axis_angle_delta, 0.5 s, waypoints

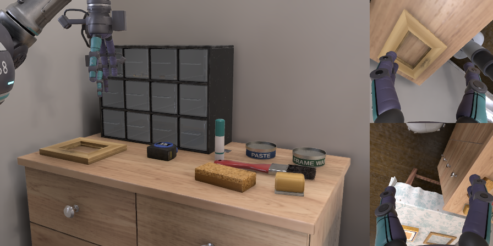R 272 47 280, 0 0 -100, 0 100 0, 83, tips 0 -50 96, 8 49 97, -8 49 97. L 144 459 196, 1 1 -100, 17 -99 -1, 80, tips 0 46 97, 8 -46 98, -8 -46 98. Camera 459 -580 331, -8 97 -21, 100 8 0

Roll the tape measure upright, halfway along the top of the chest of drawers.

right position: 0.0 0.0 0.0
left position: 11.5 2.5 -6.2; rotation: 0.03 -0.07 1.00 34.0; gripper: 8.3; thumb: 0.0 0.3 -0.1; index: 0.0 -0.2 -0.1; middle: 0.0 -0.2 -0.1
